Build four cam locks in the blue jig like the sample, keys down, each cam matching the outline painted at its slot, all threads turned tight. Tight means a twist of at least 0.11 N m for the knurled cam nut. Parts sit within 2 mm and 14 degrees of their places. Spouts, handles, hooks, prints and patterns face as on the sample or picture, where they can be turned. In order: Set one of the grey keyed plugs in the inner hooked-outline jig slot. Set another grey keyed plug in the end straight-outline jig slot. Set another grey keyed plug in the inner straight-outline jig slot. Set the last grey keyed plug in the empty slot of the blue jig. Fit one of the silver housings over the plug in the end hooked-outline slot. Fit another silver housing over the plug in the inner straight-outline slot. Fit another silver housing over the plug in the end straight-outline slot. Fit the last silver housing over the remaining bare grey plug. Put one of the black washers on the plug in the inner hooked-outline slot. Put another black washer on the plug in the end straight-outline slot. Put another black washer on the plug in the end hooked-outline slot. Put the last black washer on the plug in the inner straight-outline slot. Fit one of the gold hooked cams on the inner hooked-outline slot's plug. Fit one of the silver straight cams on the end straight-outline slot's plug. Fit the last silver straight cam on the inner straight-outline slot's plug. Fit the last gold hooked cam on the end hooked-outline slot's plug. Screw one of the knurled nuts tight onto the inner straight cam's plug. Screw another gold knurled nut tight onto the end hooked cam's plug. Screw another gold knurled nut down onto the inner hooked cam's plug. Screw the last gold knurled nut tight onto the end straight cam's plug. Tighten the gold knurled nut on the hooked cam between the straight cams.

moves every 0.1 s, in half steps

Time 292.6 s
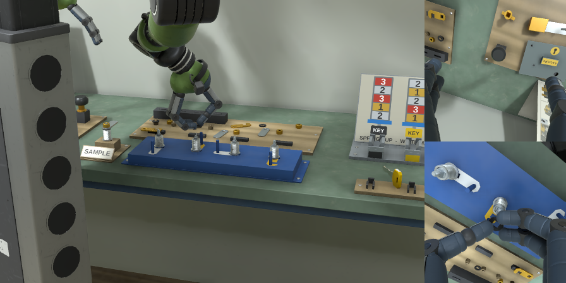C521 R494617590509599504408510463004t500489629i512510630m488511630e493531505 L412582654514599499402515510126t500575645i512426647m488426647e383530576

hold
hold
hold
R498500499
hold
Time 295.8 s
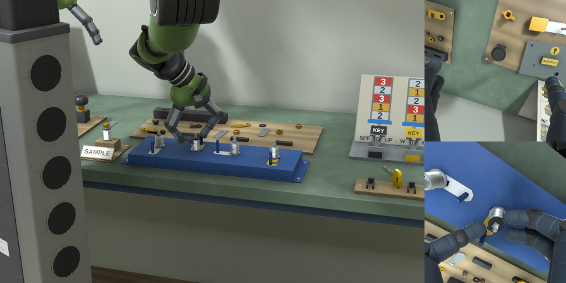C521 R493624589509599504407510466021t500481629i512518630m488518630e493532507 L412582654514599499402515510126t500575645i512426647m488426647e383530576

R497462505499500502500t500504498i500498499m500497499
R487454527t500501500i500499500m500499500
R472458556498500503500
R458474588498500503500
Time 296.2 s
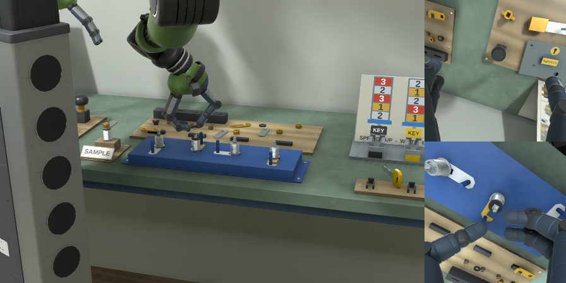C521 R491618594508600503407509466018t500482629i512517630m488517630e493532508 L412582654514599499402515510126t500575645i512426647m488426647e383530576

R448492610498500506500
R442504622498500506500
R439510627498500506500
R438512629498500506500
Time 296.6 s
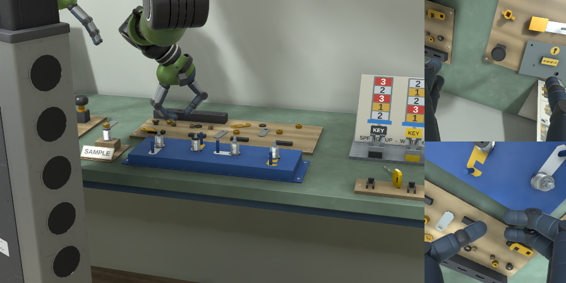C521 R482619612505600502406506466018t500482629i512518630m488517630e488537524 L412582654514599499402515510126t500575645i512426647m488426647e382530576

R438512629498500506500
R440512629498500506500
R440512629
R439512627498500506500
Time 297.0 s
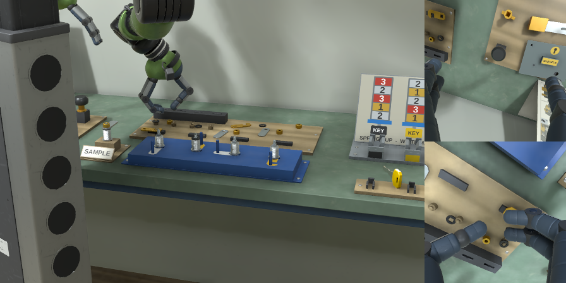C521 R473621632503600501406503466018t500482629i512518630m488517630e482538545 L412582654514599499402515510126t500575645i512426647m488426647e382530576

R442516622
R453526599499500504500
R467536567
R481530535
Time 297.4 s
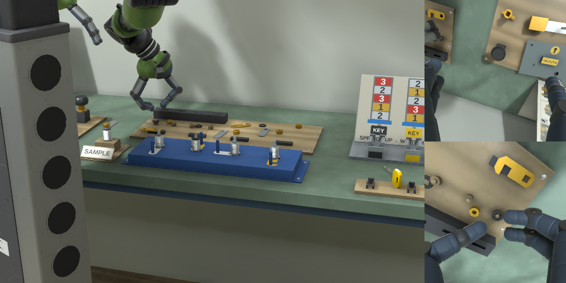C521 R466625647501600500406501466018t500482629i512518630m488517630e475534565 L412582654514599498402515510126t500575645i512426647m488426647e382530576

hold
R498506503
hold
hold
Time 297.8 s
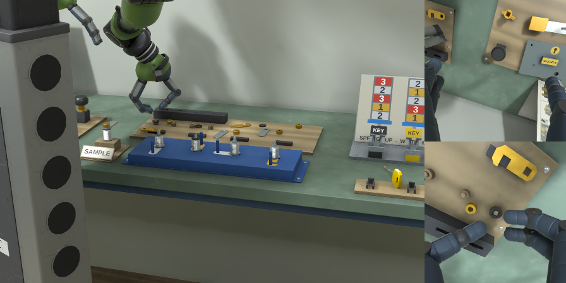C521 R465627649500600500406500466018t500482629i512518630m488517630e473532569 L412582654514599498402515510126t500575645i512426647m488426647e382530576

hold
R499506497
R501512496499500502500
R501524496
R501530496
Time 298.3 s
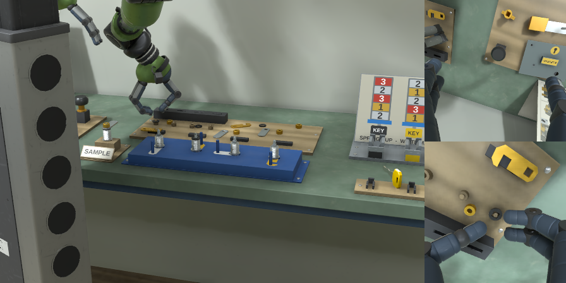C521 R465628648500600500406500466018t500482629i512518630m488517630e473532570 L412582654515599498402515510126t500575645i512426647m488426647e383530576

R501530498
R501526498
R501520498
R499514497
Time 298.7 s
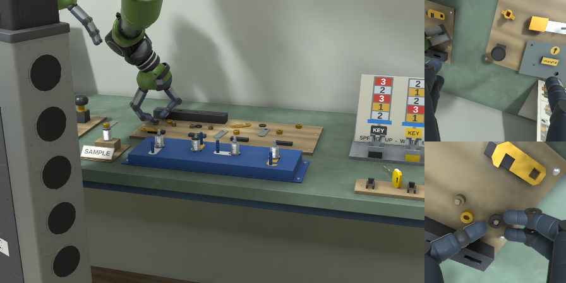C521 R465633648500600500406500466018t500482629i512518630m488517630e472531573 L412582654515599498402515510126t500575645i512426647m488426647e382530576

hold
hold
hold
Rt500504500i500496500m500496500
Rt500505500
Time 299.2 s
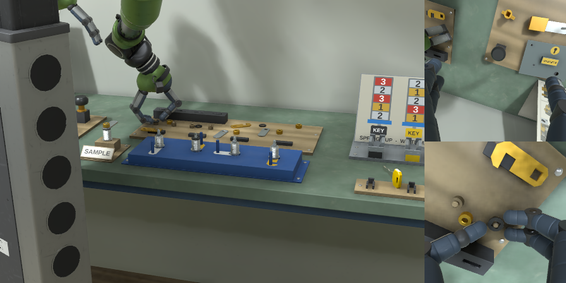C521 R465634648500600500406499466017t500482629i512517630m488517630e472530574 L412582654515599498402515510126t500575645i512426647m488426647e383530576

Ri500495500m500495500
Rt500505500i500495500m500495500
Rt500505500i500495500m500495500
Rt500501500i500501500m500499500
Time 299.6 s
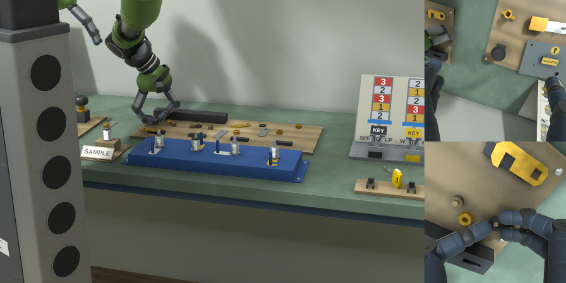C521 R465634648500600500406500466007t500488629i512512631m488512631e472530574 L412582654515599498402515510126t500575645i512426647m488426647e383530576

Rt500501499i500499499m500499499
Rt500501498m500499498
Rt500503499i500497499m500497499
Rm500497499
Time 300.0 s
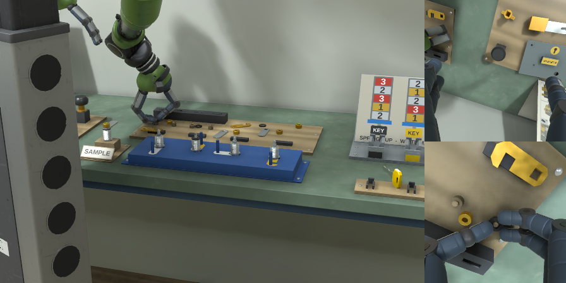C521 R465634648500600500406500466005t500489628i512511630m488511630e472530574 L412582654515599498402515510126t500575645i512426647m488426647e383530576

hold
Rt500503499
Rt500503498i500498499
Rt500504498i500497499m500496499
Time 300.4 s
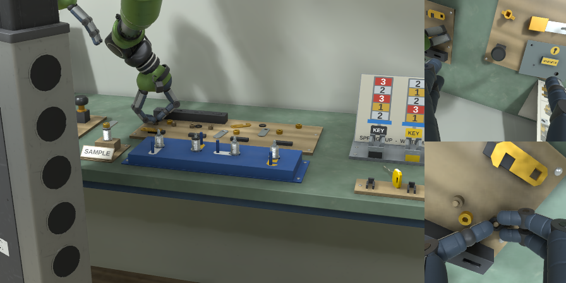C521 R465634648500600500406500466005t500489629i512511630m488511630e472530574 L412582654515599498402515510126t500575645i512426647m488426647e383530576

Rt500505497m500495498
Ri500496498
Rt500506496
Rm500494497
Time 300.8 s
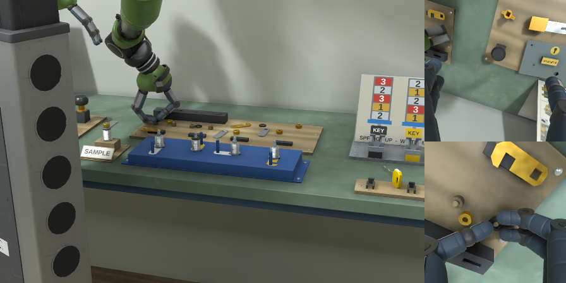C521 R465634648500600500406500466004t500489629i512510630m488511630e472530574 L412582654515599498402515510126t500575645i512426647m488426647e383530576

R499488497
R500474493
R504460472501500498500
R507452442502500497500
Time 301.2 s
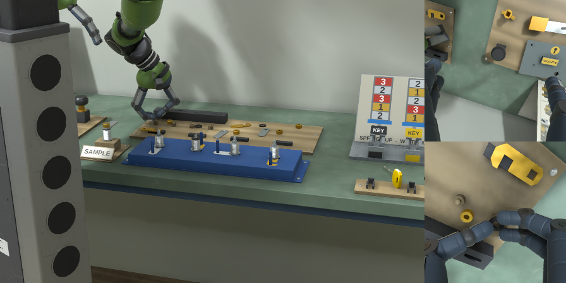C521 R465631648500600500406500466004t500489629i512510630m488511630e473532571 L412582654515599498402515510126t500575645i512426647m488426647e383530576

R513454408
R515454385502500494500
R517458367502500494500
R517458360503500492500
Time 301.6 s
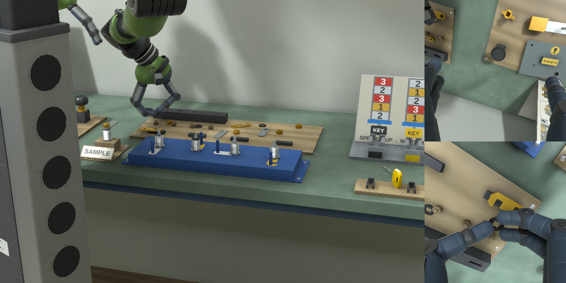C521 R467624633502600501406502466004t500489629i512510630m488511630e479537551 L412582654515599498402515510126t500575645i512426647m488426647e383530576

R518460358503500492500
R520460359503498492500
R520462359502498494500
R518470365502500494500
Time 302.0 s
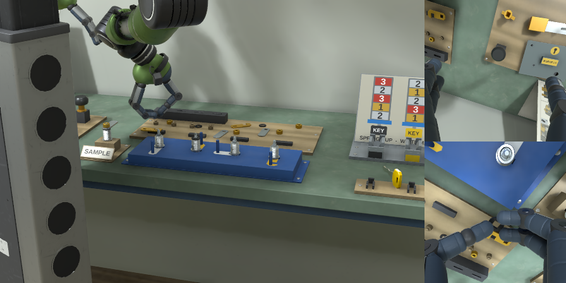C521 R469619614506600503406506465004t500489629i512510630m488511630e488538530 L412582654515599498402515510126t500575645i512426647m488426647e383530576

R514490389502500494500
R510512420502500494500
R507520454
hold
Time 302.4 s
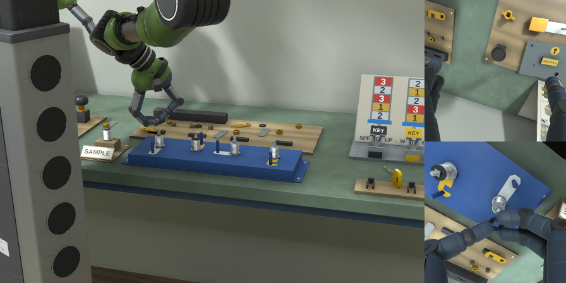C521 R472618596509599504407510465004t500489629i512510630m488511630e496535521 L412582654514599499402515510126t500575645i512426647m488426647e383530576

hold
hold
hold
hold
R499504497
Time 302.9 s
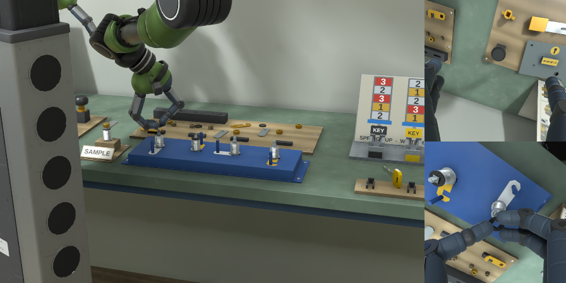C521 R472619596510599504407510465004t500489629i512510630m488511630e496535521 L412582654514599498402515510126t500575645i512426647m488426647e383530576

R499508497500498500500
R499512497
R500514500
R500516500
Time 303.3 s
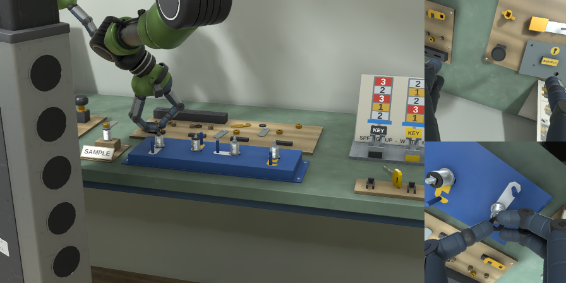C521 R472620595509599504407510464004t500489629i512510630m488511630e496535521 L412582654514599498402515510126t500575645i512426647m488426647e383530576

R500516500
R500514500
R500514500
R500512500
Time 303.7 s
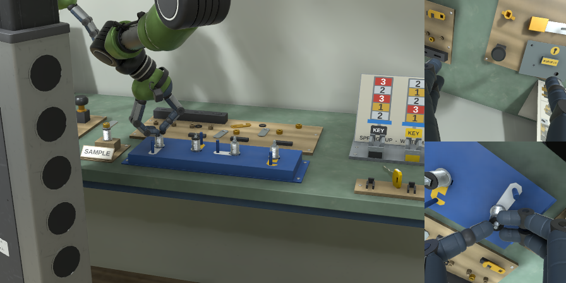C521 R472623595510599504407510464004t500489629i512510630m488511630e496536522 L412582654514599498402515510126t500575645i512426647m488426647e383530576

R498512499
hold
hold
hold
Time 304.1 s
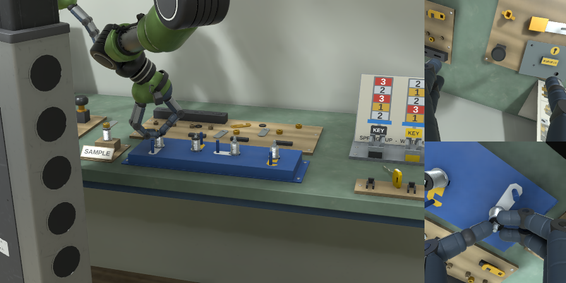C521 R472624595509599504407510464004t500489629i512510630m488511630e495536522 L412582654514599498402515510126t500575645i512426647m488426647e383530576

R501500498
hold
hold
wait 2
Rt500505497i500497499m500496498
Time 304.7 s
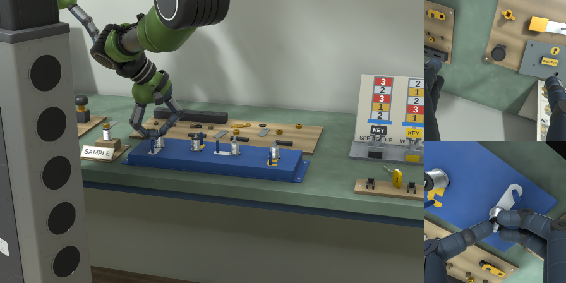C521 R472624595509599504407510464004t500489629i512510630m488511630e495536522 L412582654514599498402515510126t500575645i512426647m488426647e383530576

Rt500502499i500499499m500498499
Rt500499500i500501500m500501500
Rt500498500i500502500m500502500
Rt500496500i500504500m500504500
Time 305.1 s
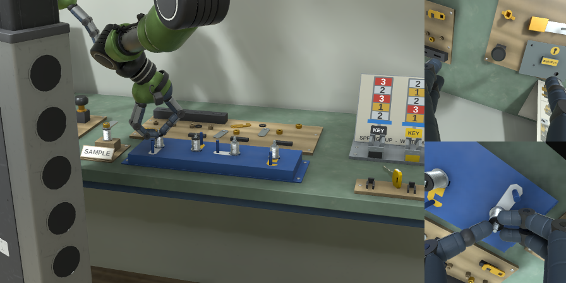C521 R472624595509599504407510464006t500488629i512511630m488512630e495536522 L412582654514599498402515510126t500575645i512426647m488426647e383530576

Rt500495500i500505500m500505500
Rt500494500i500506500m500507500
Rm500506501
Rt500497501
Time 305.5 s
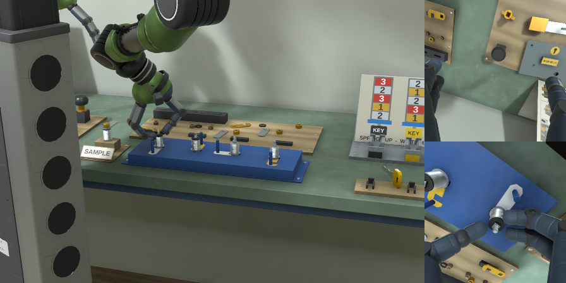C521 R472624595509599504407510464019t500482629i512517630m488519630e495536522 L412582654514599498402515510126t500575645i512426647m488426647e383530576

Rm500500501
Rm500499500
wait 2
R500480500499500502500t500501499m500499499
R503460502t500504498i500498499m500497499
R525448517498506503500t500501499i500499500m500499499
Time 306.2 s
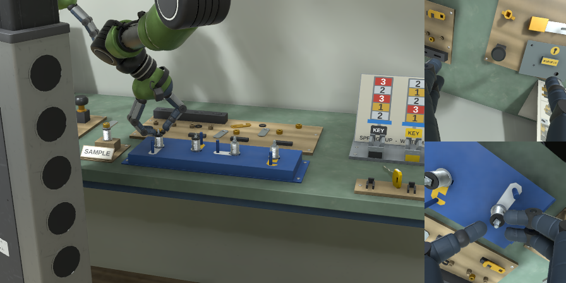C521 R472622595509600504407510464018t500482629i512518630m488518630e496536521 L412582654514599498402515510126t500575645i512426647m488426647e383530576

R549450538498512503500t500503499i500498500m500498500
R576470558499518504500t500504498i500497499m500497499
R598490573499522504500t500500501i500500501m500500501
R610506581499526504500t500498502
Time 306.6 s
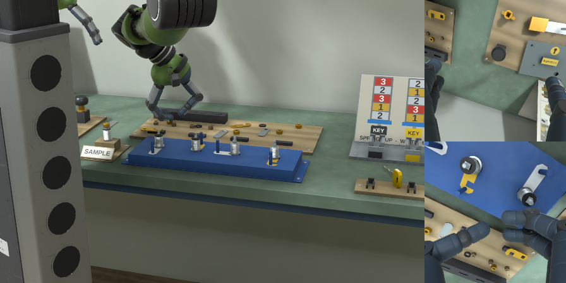C521 R484617604506600502404506473013t500485628i512516630m488516630e491536520 L412582654515599499402515510126t500575645i512426647m488426647e383530576

R616514585499528502500t500497502i500501501
R619516589501528503500
R620518587501528503500
R620518587501528503500
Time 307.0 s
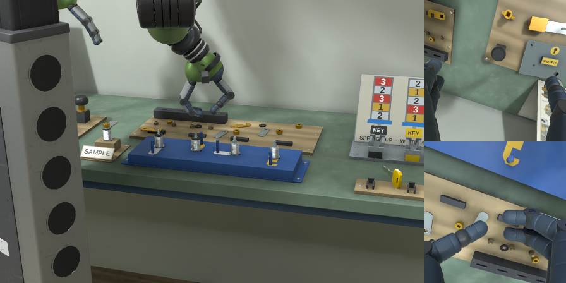C521 R501619618504600500401504487016t500483629i512516631m488516631e484538531 L412582654515599499402515510126t500575645i512426647m488426647e382530576

R620518587501528503500
R620518587501528503500
R620518587501528503500
R618518586501528503500
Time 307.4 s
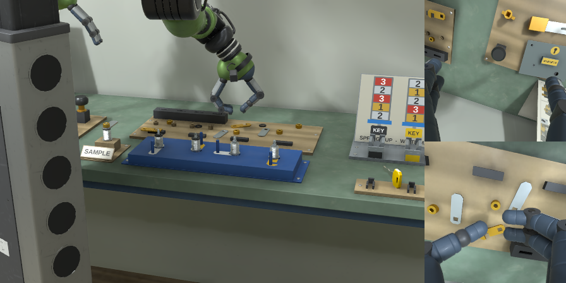C521 R520622631501600500400501502017t500483629i512516631m488516631e485537549 L412582654514599498402515510126t500575645i512426647m488426647e382530576

R613520583501528503500
R591530566501522503500
R565538546502516501500
R535532523
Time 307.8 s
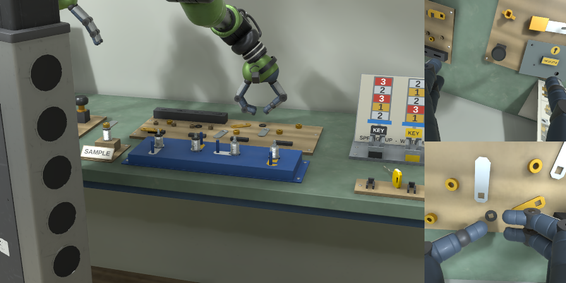C521 R534628642500600500401500514017t500483629i512516631m488516631e493533569 L412582654514599498402515510126t500575645i512426647m488426647e382530576

hold
R503506502500502500500
hold
hold
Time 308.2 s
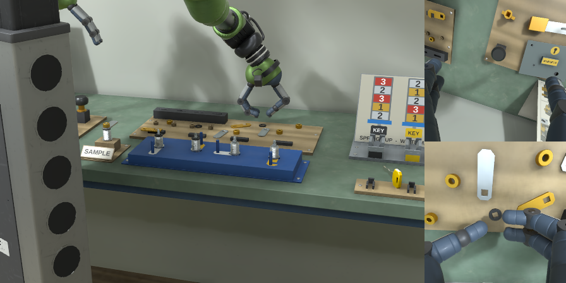C521 R535629642500600500401500515017t500483629i512516631m488516631e495531573 L412582654515599498402515510126t500575645i512426647m488426647e382530576

hold
R500506500501490498500
R502512501501482498500
R500522500501482498500
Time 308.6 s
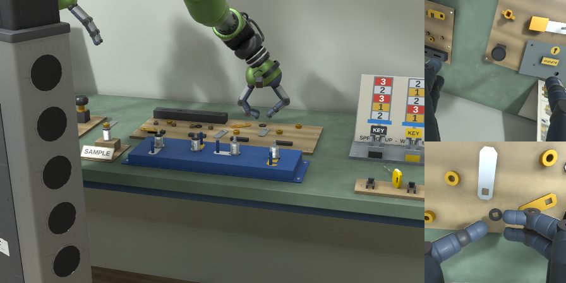C521 R535630643500600500401500510017t500483629i512516631m488516631e495531573 L412582654514599498402515510126t500575645i512426647m488426647e382530576

R500528500
R500528500
R498524499
R498518499
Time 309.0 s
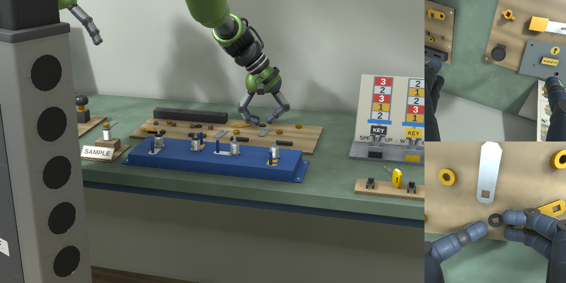C521 R535635643500600500400500507017t500483629i512516631m488516631e496530576 L412582654514599498402515510126t500575645i512426647m488426647e382530576

R499512497
R498508499
R499504497
hold
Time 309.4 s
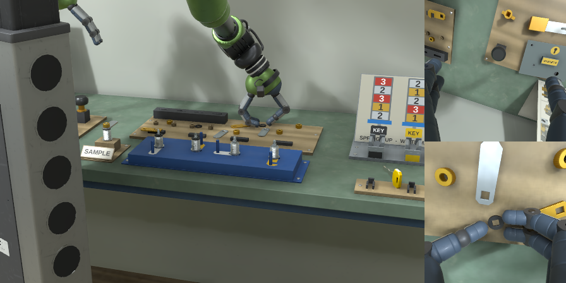C521 R535636643501600500400501507016t500483629i512516631m488516631e496529578 L412582654514599498402515510126t500575645i512426647m488426647e382530576

Rt500503501i500496500m500496500
Rt500504501i500495500m500495500
Rt500504501i500495500m500495500
Rt500504500i500495500m500495500
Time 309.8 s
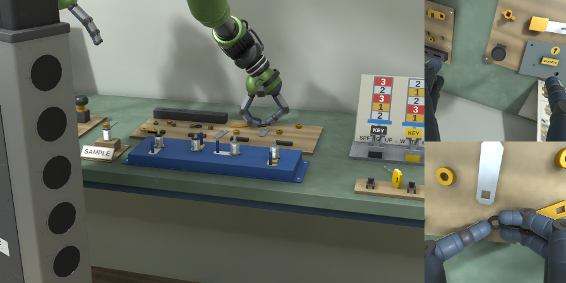C521 R535636643501600500400501507009t500486629i512512631m488512631e496529578 L412582654514599498402515510126t500575645i512426647m488426647e383530576

Rt500504500i500495500m500495500
Rt500504501i500500499m500498500
Rt500500501i500499499
Rt500502499i500497498m500497498
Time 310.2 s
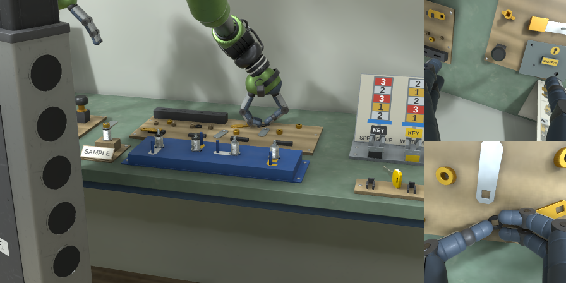C521 R535635643501600500400501507006t500488630i512512631m488511632e496529578 L412582654514599498402515510126t500575645i512426647m488426647e383530576

Rt500504496i500494497m500495496
Rt500506496i500493497m500494496
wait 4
R499488494
R499474487
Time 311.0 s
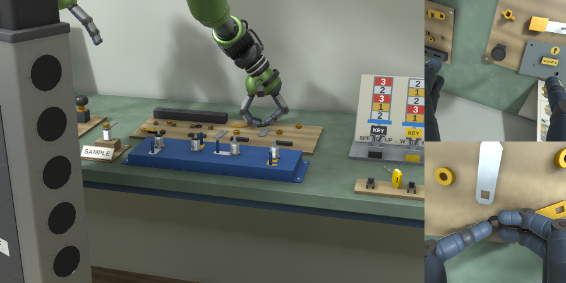C521 R535636643500600500400500507006t500488629i512512631m488510631e496529577 L412582654514599498402515510126t500575645i512426647m488426647e382530576

R499462466500504500500t500506497i500495497
R501454438500508500500i500494497m500497499
R501456402500514500500
R502458379502516501500
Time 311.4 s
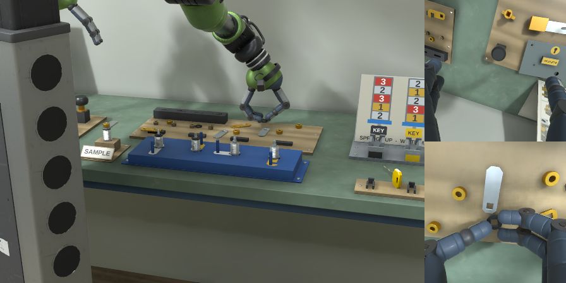C521 R535630636501600500400500510006t500488629i512512631m488509630e492534565 L412582654514599498402515510126t500575645i512426647m488426647e382530576

R500460363500518500500t500507496i500493496
R502462357500520500500
R501462354500520500500
R501464354499520502500
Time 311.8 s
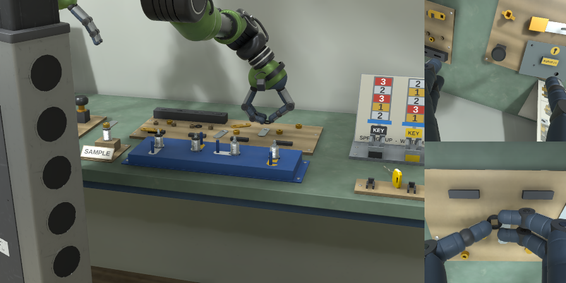C521 R536624615500600501402500520006t500488629i512512631m488509630e486538544 L412582654514599498402515510126t500575645i512426647m488426647e383530576

R500464356499520502500
R500464356500520500500
R500464356498520499500
R501468361498520499500
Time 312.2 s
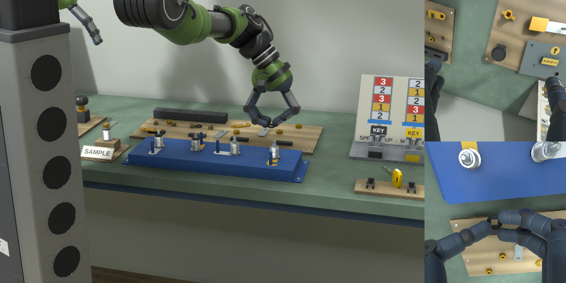C521 R536618593500600501405499530006t500488629i512512631m488509630e476537527 L412582654514599498402515510126t500575645i512426647m488426647e383530576

R501488387498516499500
R500510418498512499500
R499518451
hold
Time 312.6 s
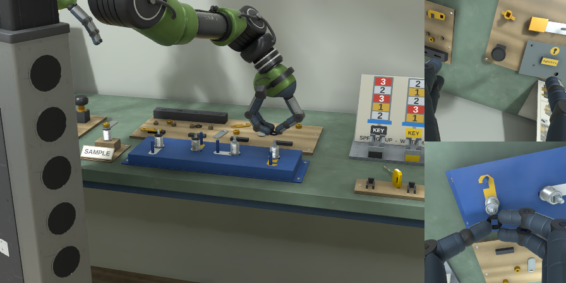C521 R536617578500600501407500537006t500488629i512512631m488509630e469535520 L412582654515599499402515510126t500575645i512426647m488426647e383530576

hold
hold
hold
hold
R500504500500488500500
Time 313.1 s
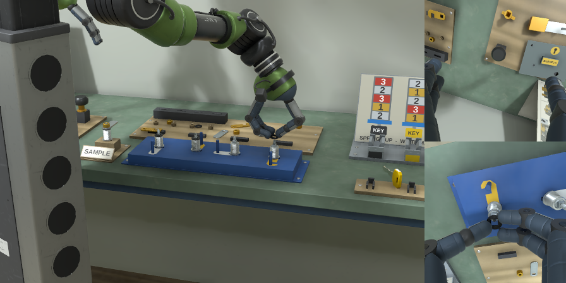C521 R536619576500600500407500538006t500488629i512512631m488509630e468535520 L412582654514599498402515510126t500575645i512426647m488426647e383530576

R502506501500478500500
R502510501502478501500
R502512501
R500514500
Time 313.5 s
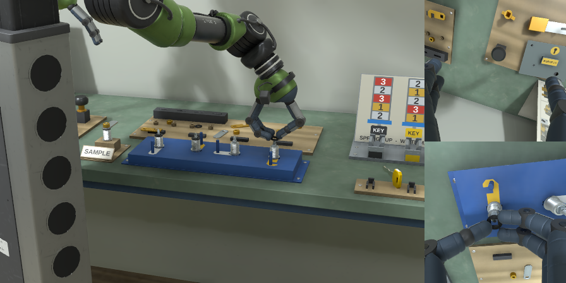C521 R536620577500600500404500528006t500488629i512512631m488509630e467535519 L412582654514599499402515510126t500575645i512426647m488426647e383530576

R500516500
R500516500
R500514500
R500514500
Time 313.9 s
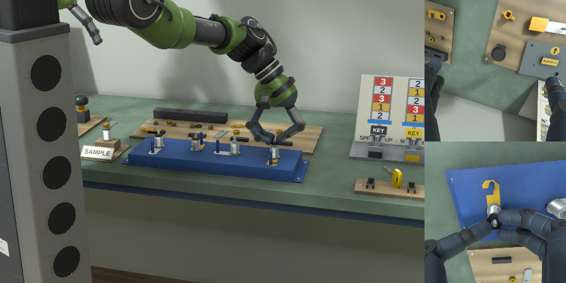C521 R536622577500600501404499527006t500488629i512512631m488509630e468535520 L412582654514599499402515510126t500575645i512426647m488426647e383530576

R500512500m500498500
hold
hold
hold
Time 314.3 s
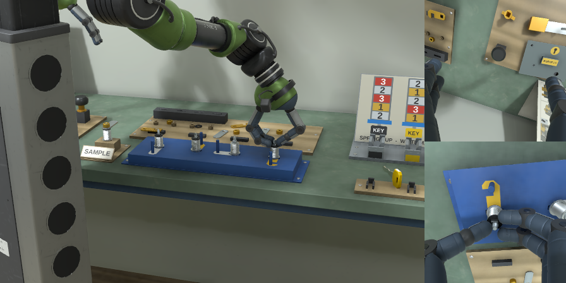C521 R536624577500600501404500527006t500488629i512512631m488509631e468535520 L412582654514599499402515510126t500575645i512426647m488426647e383530576

hold
Rt500504498i500496498m500499500
Rt500500501i500499500m500499500
Rt500498500i500502500m500502500
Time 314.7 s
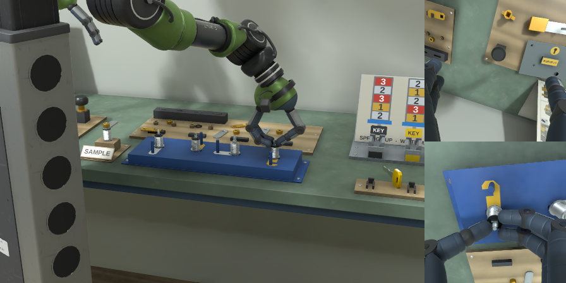C521 R536624577500600501404500527006t500488629i512512632m488510631e468535520 L412582654514599499402515510126t500575645i512426647m488426647e383530576

Rt500497500i500503500m500503500
Rt500495500i500505500m500505500
Rt500494500i500506500m500508500
Ri500504499
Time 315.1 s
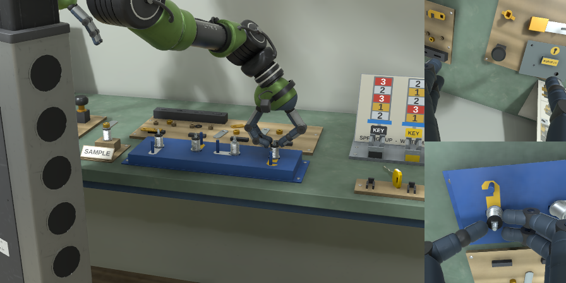C521 R536624577500600501404499527017t500482629i512517632m488515631e468535520 L412582654514599498402515510126t500575645i512426647m488426647e383530576

Rt500498500
hold
hold
Rm500500499
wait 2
R498480499t500501500i500499500m500499500
R495462504500498500500t500503499i500497499m500497499
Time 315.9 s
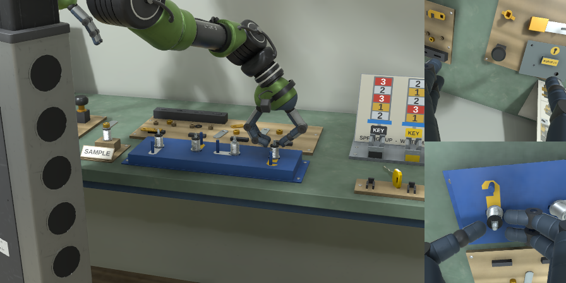C521 R536624577500600501404499528020t500481629i512518631m488518630e468535520 L412582654514599499402515510126t500575645i512426647m488426647e383530576

R481454528500490500500t500501500i500499500m500499500
R462460557500482500500t500503499i500497499m500497499
R443478585500474500500t500500501i500500501m500500501
R430496605500468500500
